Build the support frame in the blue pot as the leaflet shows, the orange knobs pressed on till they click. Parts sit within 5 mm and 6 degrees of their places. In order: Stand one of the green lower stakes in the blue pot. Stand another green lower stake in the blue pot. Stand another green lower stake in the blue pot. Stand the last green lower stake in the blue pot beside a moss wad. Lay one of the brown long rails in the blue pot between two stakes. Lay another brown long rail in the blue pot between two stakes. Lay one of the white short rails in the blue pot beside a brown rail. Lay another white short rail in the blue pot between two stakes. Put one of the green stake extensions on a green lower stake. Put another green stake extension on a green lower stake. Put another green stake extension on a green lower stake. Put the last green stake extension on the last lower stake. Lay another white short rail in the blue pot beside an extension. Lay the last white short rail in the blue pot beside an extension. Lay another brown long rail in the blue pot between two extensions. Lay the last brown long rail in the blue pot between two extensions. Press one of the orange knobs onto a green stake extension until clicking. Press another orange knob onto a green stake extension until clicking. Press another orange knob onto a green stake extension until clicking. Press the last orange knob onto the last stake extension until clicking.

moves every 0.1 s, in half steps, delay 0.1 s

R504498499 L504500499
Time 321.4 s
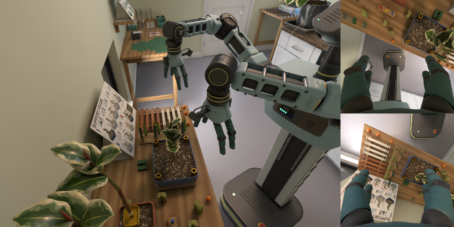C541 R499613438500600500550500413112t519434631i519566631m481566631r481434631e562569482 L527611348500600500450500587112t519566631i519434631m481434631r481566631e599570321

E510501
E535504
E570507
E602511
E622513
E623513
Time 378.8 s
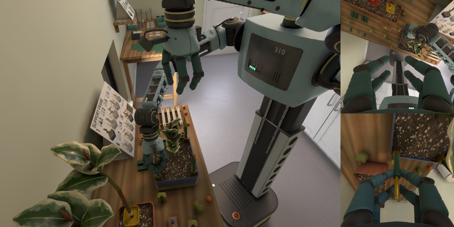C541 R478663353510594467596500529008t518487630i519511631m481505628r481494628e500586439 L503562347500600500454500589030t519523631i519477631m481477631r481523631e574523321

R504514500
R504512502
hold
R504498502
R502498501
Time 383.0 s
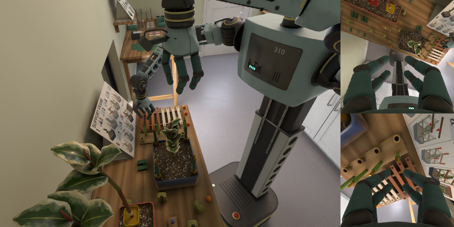C541 R455676449502600505405500530024t518480631i519520631m481520631r481480631e505582488 L503562347500600500454500589030t519523631i519477631m481477631r481523631e574523321

R529578567493432501500
R523556548495452502500
R517536529497468501500
R511518514497482501500
hold
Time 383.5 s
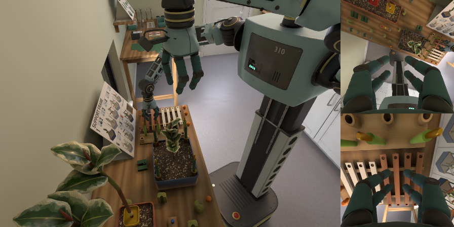C541 R460689460500600500400500490024t518480631i519520631m481520631r481480631e509585493 L503562347500600500454500589030t519523631i519477631m481477631r481523631e574523321

hold
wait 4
R502498496
hold
hold
R504498497
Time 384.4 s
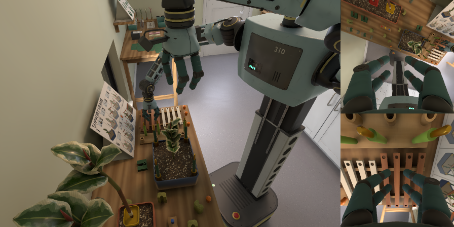C541 R460690460500600500401500488024t518480631i519520631m481520631r481480631e509585493 L503562347500600500454500589030t519523631i519477631m481477631r481523631e574523321

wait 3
R504522500t500503499i500496499m500496499r500504499
R507546499502500501500t500508497i500488496m500488496r500512496
R507566499t500504499i500495499m500495499r500505499
R505568498t500508498i500487496m500487496r500513496
R505554498t500497502i500505502m500506502r500495502
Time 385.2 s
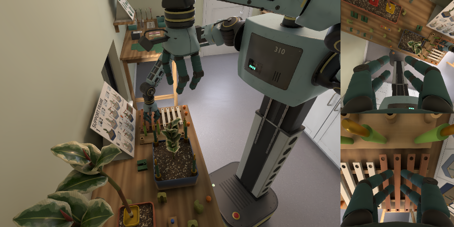C541 R461696460500600500401500488012t518485629i519513629m481513629r481487629e509588490 L503562347500600500454500589030t519523631i519477631m481477631r481523631e574523321

R504538500
R503520499
hold
R503502499i500502501m500502501
hold
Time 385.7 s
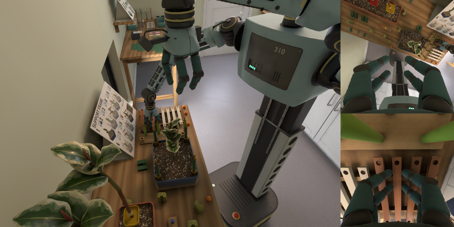C541 R461704460500600500401500488019t518483631i519517631m481518631r481483631e508594485 L503562347500600500454500589030t519523631i519477631m481477631r481523631e574523321

hold
R503498499t500497500i500503500m500503500r500496500
R503500499
Rt500497500m500502500
R503502499
hold
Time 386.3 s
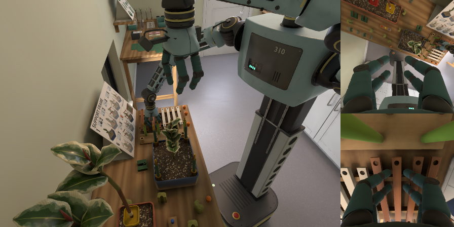C541 R461704460500600500401500488025t518480631i519521631m481521631r481480631e508594485 L503562347500600500454500589030t519523631i519477631m481477631r481523631e574523321

R503502499r500499501
hold
Rr500499501
hold
hold
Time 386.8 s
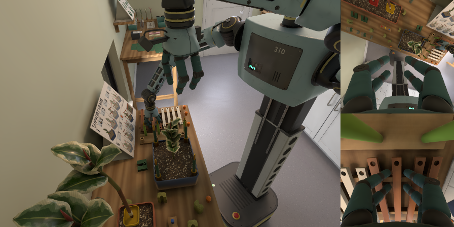C541 R461705460500600500401500488026t518479631i519521631m481521631r481479631e508594485 L503562347500600500454500589030t519523631i519477631m481477631r481523631e574523321

R501498498t500505500i500495500m500495500r500506500
hold
Rt500505500i500495500m500495500r500506500
Rt500505500i500495500m500495500r500506500
Rt500505500i500495500m500495500r500505500
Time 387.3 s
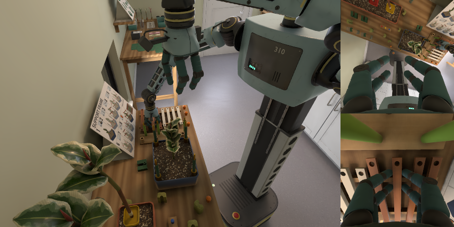C541 R460705460500600500401500488016t518484631i519516631m481516631r481484632e508594484 L503562347500600500454500589030t519523631i519477631m481477631r481523631e574523321

Rt500503499i500495498m500494498r500506498
Rt500511495i500483492m500482492r500518491
Rt500518491i500472485m500472485r500529484
Rt500520489i500469482m500469482r500531481
R503494499t500519490i500470483r500530482
R503476499
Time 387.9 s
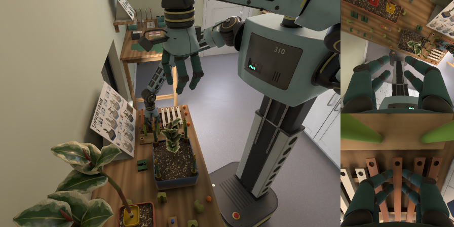C541 R460705460500600500401500488012t518487630i519515631m481514631r481487631e508594484 L503562347500600500454500589030t519523631i519477631m481477631r481523631e574523321

R503454499500502500500t500518491
R499436497500512500500
R492426494500528500500
R480416485500552500500
R468408479500572500500
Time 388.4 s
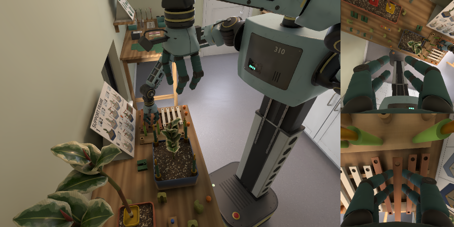C541 R460695460500600500400500497012t518487630i519515631m481514631r481487631e508589489 L503562347500600500454500589030t519523631i519477631m481477631r481523631e574523321

R459398470500586500500
R455396466500592500500
R452392462500594500500
R453392460500594500500
R452392457500594500500e481468477
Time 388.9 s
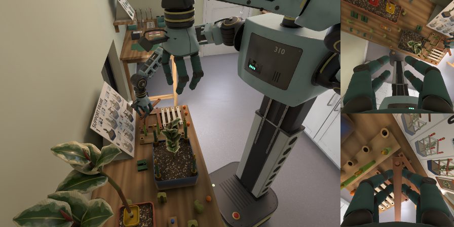C541 R451675454500600500415500553012t518487630i519515631m481514631r481487631e507582490 L503562347500600500454500589030t519523631i519477631m481477631r481523631e574523321

R456394455500596500500e479468471
R458394451500596500500e477468466
R462394447500596500500e477470461
R467394442500596500500
R472396436500594500500
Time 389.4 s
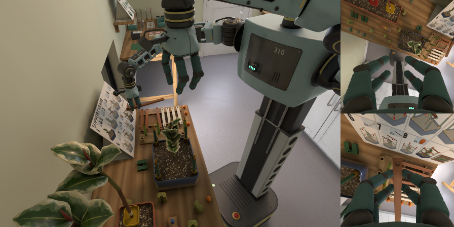C541 R441654444500600500466500594012t518487630i519515631m481514631r481487631e503576486 L503562347500600500454500589030t519523631i519477631m481477631r481523631e574524321

R483400428500594500500
R495410419500592500500
R511426413502588501500
R526446410502584501500
R546472407500584500500
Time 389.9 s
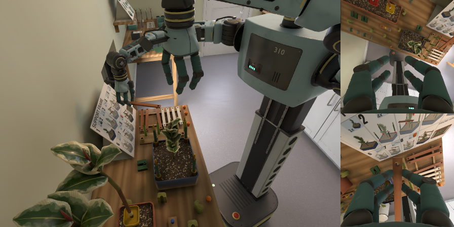C541 R439636429500600500529500596012t518487630i519515631m481514631r481487631e499571477 L503562347500600500454500589030t519523631i519477631m481477631r481523631e574524321

R561494403500588500500t500517492i500469482m500469481r500529483
R574516403500592500500
R582532405500594500500
R589548411500594500500e493512465
R588556417497592501500
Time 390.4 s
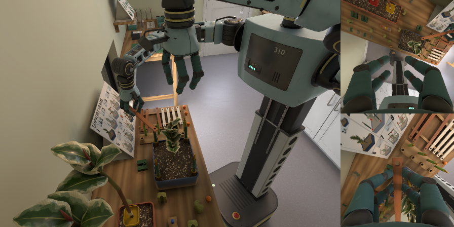C541 R451637410500600501579500561012t518487630i519514631m481514631r481487631e497570471 L503562347500600500454500589030t519523631i519477631m481477631r481523631e574523321

R579554428497582501500
R568548443498568499500
R550536460498548499500
R533524474498530499500
R520512488500516500500
